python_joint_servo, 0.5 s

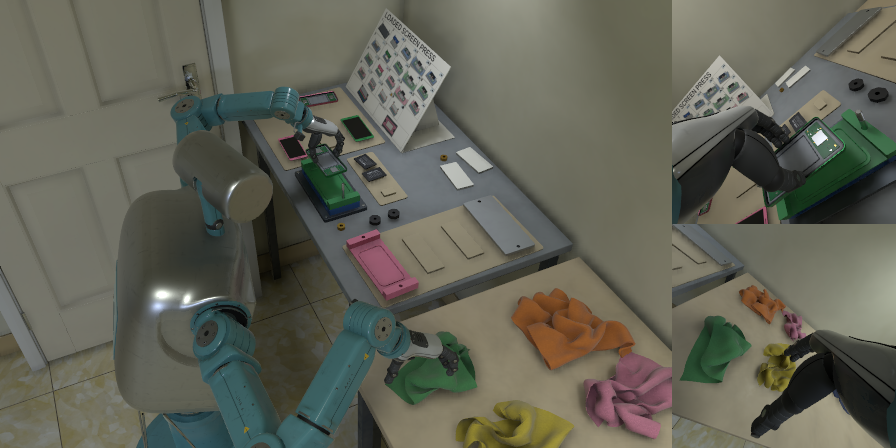R joints 140 84 -92 123 87 -86 39, 474 -370 194, 0 0 -100, 100 0 0, 96, tips 15 -12 123, 21 106 124, 4 106 125. L joints 104 95 -69 125 75 -79 46, 469 436 123, 0 0 -100, -97 -25 0, 50, tips 15 -15 125, 21 -79 125, 4 -82 125. Torso joints 154. Base. Camera 163 -1114 1318, 15 72 -68, 97 -23 -2
right.servo_j([2.447, 1.463, -1.600, 2.139, 1.522, -1.505, 0.677])
right.gripper.move(0.096)
right.move_thumb(0.015, -0.012, 0.123)
right.move_index(0.021, 0.106, 0.124)
right.move_middle(0.004, 0.106, 0.125)
left.servo_j([1.808, 1.654, -1.198, 2.185, 1.308, -1.372, 0.794])
left.gripper.move(0.050)
left.move_thumb(0.015, -0.015, 0.125)
left.move_index(0.021, -0.079, 0.125)
left.move_middle(0.004, -0.082, 0.125)
torso.move(0.154)
base.move(0.000, 0.000, 0.000)

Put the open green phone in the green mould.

left.servo_j([1.705, 1.672, -1.289, 2.233, 1.212, -1.196, 0.822])
left.gripper.move(0.035)
left.move_thumb(0.016, -0.025, 0.123)
left.move_index(0.020, -0.073, 0.125)
left.move_middle(0.004, -0.077, 0.125)
